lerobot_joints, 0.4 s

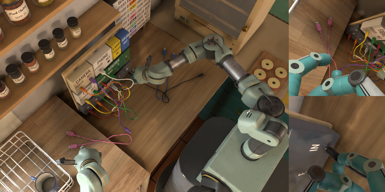R joints 85 28 -105 94 -160 76 65, 661 -136 54, 65 -3 -76, -76 3 -65, 15, tips 0 28 100, 8 6 146, -6 5 145. L joints 119 78 -97 121 -111 80 -1, 485 337 298, 58 -26 -77, 70 -32 64, 28, tips 0 -29 102, 16 -9 146, -16 -10 147. Torso joints 389. Base. Camera 148 435 1333, 27 -36 -89, -77 -64 2
{"right_j1.pos": 85.4, "right_j2.pos": 28.2, "right_j3.pos": -105.2, "right_j4.pos": 94.4, "right_j5.pos": -160.2, "right_j6.pos": 75.8, "right_j7.pos": 65.3, "right_grip.pos": 10, "right_thumb_x.pos": 0.0, "right_thumb_y.pos": 27.9, "right_thumb_z.pos": 100.1, "right_index_x.pos": 8.1, "right_index_y.pos": 5.5, "right_index_z.pos": 145.7, "right_middle_x.pos": -6.1, "right_middle_y.pos": 5.4, "right_middle_z.pos": 145.1, "left_j1.pos": 119.1, "left_j2.pos": 77.8, "left_j3.pos": -97.1, "left_j4.pos": 121.4, "left_j5.pos": -110.7, "left_j6.pos": 80.0, "left_j7.pos": -0.7, "left_grip.pos": 20, "left_thumb_x.pos": 0.0, "left_thumb_y.pos": -28.7, "left_thumb_z.pos": 102.2, "left_index_x.pos": 16.5, "left_index_y.pos": -9.1, "left_index_z.pos": 146.5, "left_middle_x.pos": -16.4, "left_middle_y.pos": -9.7, "left_middle_z.pos": 146.5, "t1.pos": 389.5, "forward.pos": 0.0, "left.pos": 0.0, "turn_left.pos": 0.0}

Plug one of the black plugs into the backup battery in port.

{"right_j1.pos": 85.8, "right_j2.pos": 27.1, "right_j3.pos": -104.5, "right_j4.pos": 91.9, "right_j5.pos": -158.5, "right_j6.pos": 75.1, "right_j7.pos": 63.7, "right_grip.pos": 1, "right_thumb_x.pos": 0.0, "right_thumb_y.pos": 27.6, "right_thumb_z.pos": 99.6, "right_index_x.pos": 1.6, "right_index_y.pos": 4.3, "right_index_z.pos": 142.6, "right_middle_x.pos": 1.1, "right_middle_y.pos": 3.2, "right_middle_z.pos": 140.7, "left_j1.pos": 119.0, "left_j2.pos": 77.7, "left_j3.pos": -97.2, "left_j4.pos": 121.2, "left_j5.pos": -110.6, "left_j6.pos": 79.8, "left_j7.pos": -0.8, "left_grip.pos": 20, "left_thumb_x.pos": 0.0, "left_thumb_y.pos": -28.6, "left_thumb_z.pos": 101.7, "left_index_x.pos": 16.8, "left_index_y.pos": -9.2, "left_index_z.pos": 146.6, "left_middle_x.pos": -16.3, "left_middle_y.pos": -9.1, "left_middle_z.pos": 146.8, "t1.pos": 389.5, "forward.pos": 0.1, "left.pos": 0.0, "turn_left.pos": 0.0}
